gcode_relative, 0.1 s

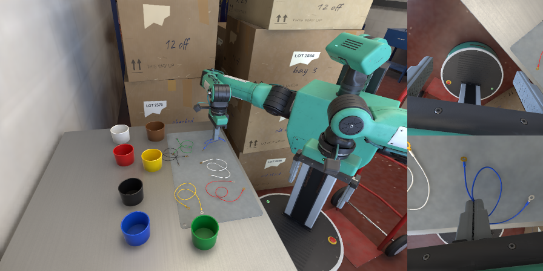R 336 -393 63, 4 0 -100, -53 -85 -2, 0. L 530 67 223, 0 0 -100, 0 -100 0, 110. Camera 1026 105 641, -64 -53 -56, -66 75 4

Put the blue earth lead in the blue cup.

T1 G91 G1 X0.3 Y0.4 Z24.2 A0.3 B-0.5 C-1.1 S0.0
